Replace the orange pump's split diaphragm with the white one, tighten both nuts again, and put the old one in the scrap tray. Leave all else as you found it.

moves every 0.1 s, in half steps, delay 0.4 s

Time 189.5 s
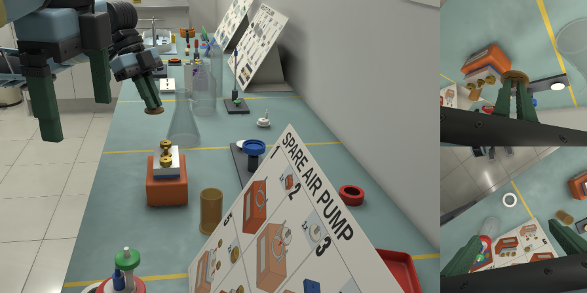C527 R460549361501600500521500598110e426522298 L467588468538588471561500580010e379576506

hold
B500500500
L500498500 B501501497
B501502494
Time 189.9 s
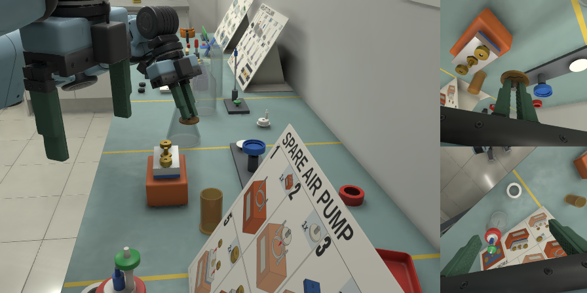C527 R466550352500600500534500594110e423522293 L486589457533588467570501571010e406576506

B502503492
B503503490
B503504490
B503504489
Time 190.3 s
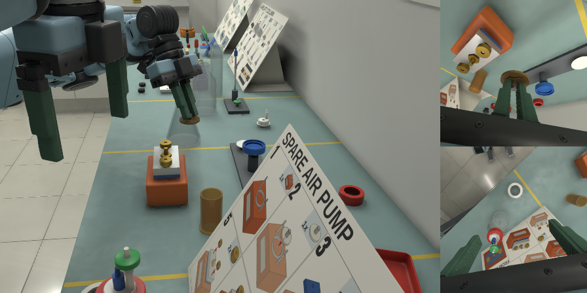C527 R466549351500600500534500594110e423522293 L486589456533588467571500571010e407576506

B504505487
B504505485
B504505485
B504505484
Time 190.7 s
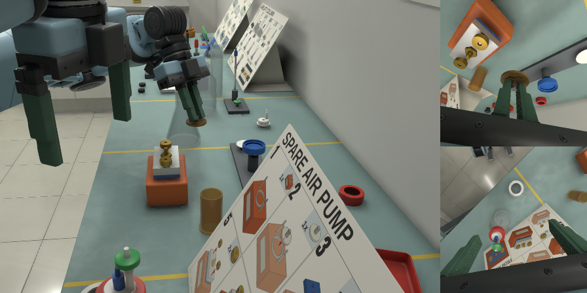C527 R467549349500600500537500593110e422522292 L490589453532588466573500569010e412576505

B505506484
B505506483
B505506483
B505506482
